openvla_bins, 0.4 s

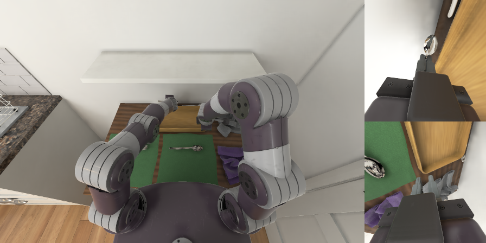R 129 17 733, 15 23 96, 1 -97 23, 18. L -92 -134 896, -15 -22 96, -2 98 22, 5. Base. Head 0 52. Camera 691, 0 -61 -79

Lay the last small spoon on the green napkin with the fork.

128 128 128 128 128 128 50 114 161 86 118 125 127 14 128 128 128 128 128
